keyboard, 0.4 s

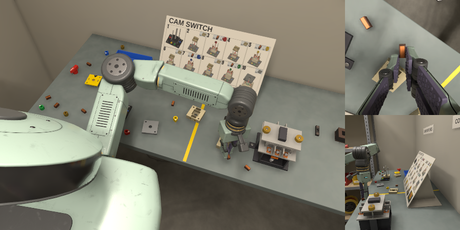R 209 821 459, 1 100 -5, -97 0 -23, 10. Base. Camera 885, 2 80 59, 100 -2 0

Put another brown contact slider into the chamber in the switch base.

> a83 r41 w41 q30 x1
